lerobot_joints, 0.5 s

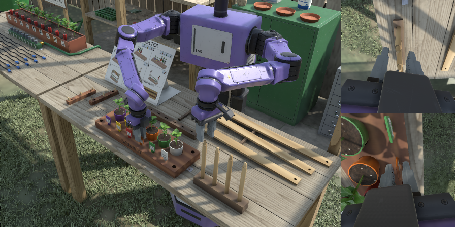R joints 94 17 68 69 -53 -86 -6, 584 -81 81, -1 0 -100, 98 -18 -1, 19. L joints 101 35 85 69 -43 -117 -43, 614 232 247, 0 0 -100, -91 42 0, 36. Torso joints 812. Base. Camera 1463 633 1008, -68 -44 -58, -54 84 -1
{"right_j1.pos": 94.2, "right_j2.pos": 17.2, "right_j3.pos": 68.0, "right_j4.pos": 69.3, "right_j5.pos": -53.2, "right_j6.pos": -85.9, "right_j7.pos": -5.6, "right_grip.pos": 20, "left_j1.pos": 100.9, "left_j2.pos": 35.4, "left_j3.pos": 85.5, "left_j4.pos": 68.7, "left_j5.pos": -43.4, "left_j6.pos": -116.5, "left_j7.pos": -42.6, "left_grip.pos": 38, "t1.pos": 811.6, "forward.pos": 0.0, "left.pos": 0.0, "turn_left.pos": 0.0}

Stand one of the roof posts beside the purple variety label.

{"right_j1.pos": 95.6, "right_j2.pos": 18.0, "right_j3.pos": 68.6, "right_j4.pos": 70.6, "right_j5.pos": -52.1, "right_j6.pos": -87.6, "right_j7.pos": -4.5, "right_grip.pos": 23, "left_j1.pos": 95.1, "left_j2.pos": 36.5, "left_j3.pos": 83.3, "left_j4.pos": 71.1, "left_j5.pos": -51.1, "left_j6.pos": -106.5, "left_j7.pos": -46.8, "left_grip.pos": 38, "t1.pos": 812.3, "forward.pos": 0.0, "left.pos": 0.0, "turn_left.pos": 0.0}
